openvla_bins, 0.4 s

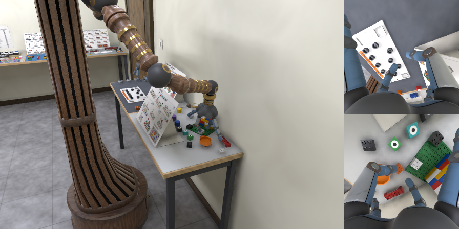R 197 85 1572, -7 84 54, 80 -27 53, 40, tips 0 -30 179, 146 0 157, 0 30 179, -140 0 163. L -250 -316 2269, 0 89 45, 71 -32 63, 40, tips 0 30 179, 146 0 157, 0 -30 178, -146 0 157. Base. Camera 864, 0 -89 -45

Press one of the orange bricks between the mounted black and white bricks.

97 92 165 148 131 146 52 128 128 128 128 128 128 128 128 128 129 128 129 128 128 128 128 128 128 53 128 128 128 128 128 128 128 128 128 128 128 128 128 128 128
